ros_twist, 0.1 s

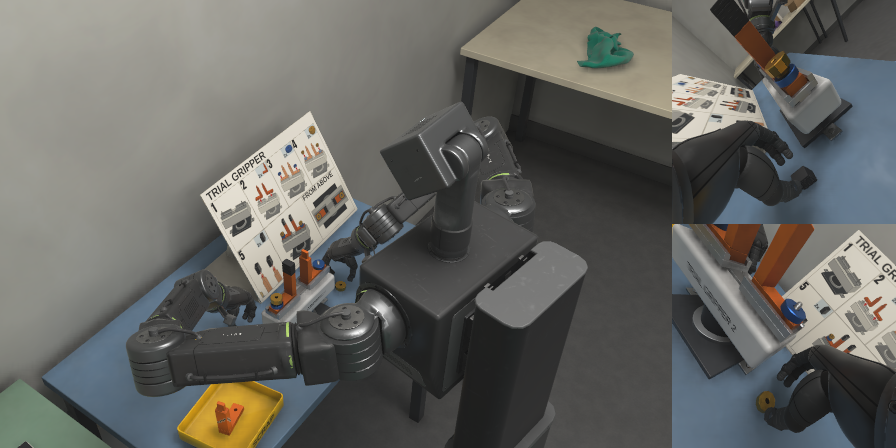R 433 -124 810, -1 0 -100, 90 43 -1, 34, tips 12 16 104, 20 63 105, 6 63 105, -8 34 55, -18 33 50. L 480 139 813, 0 0 -100, -17 98 0, 27, tips 12 -20 104, 20 -59 106, 5 -59 105, -8 -34 55, -18 -33 50. Base. Camera -456 753 2035, 55 -53 -65, -70 -71 -1

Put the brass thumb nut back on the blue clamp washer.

right_twist: {linear: {x: -0.001, y: 0.001, z: -0.011}, angular: {x: 0.00, y: 0.00, z: 0.00}}
right_gripper: {position: 0.034}
right_thumb: {thumb_x: 0.000, thumb_y: 0.000, thumb_z: 0.000}
right_index: {index_x: 0.000, index_y: 0.000, index_z: 0.000}
right_middle: {middle_x: 0.000, middle_y: 0.000, middle_z: 0.000}
right_ring: {ring_x: 0.000, ring_y: 0.000, ring_z: 0.000}
right_little: {little_x: 0.000, little_y: 0.000, little_z: 0.000}
left_twist: {linear: {x: 0.000, y: 0.000, z: 0.000}, angular: {x: 0.00, y: 0.00, z: 0.00}}
left_gripper: {position: 0.027}
left_thumb: {thumb_x: 0.000, thumb_y: 0.000, thumb_z: 0.000}
left_index: {index_x: 0.000, index_y: 0.000, index_z: 0.000}
left_middle: {middle_x: 0.000, middle_y: 0.000, middle_z: 0.000}
left_ring: {ring_x: 0.000, ring_y: 0.000, ring_z: 0.000}
left_little: {little_x: 0.000, little_y: 0.000, little_z: 0.000}
cmd_vel: {linear: {x: 0.000, y: 0.000}, angular: {z: 0.00}}
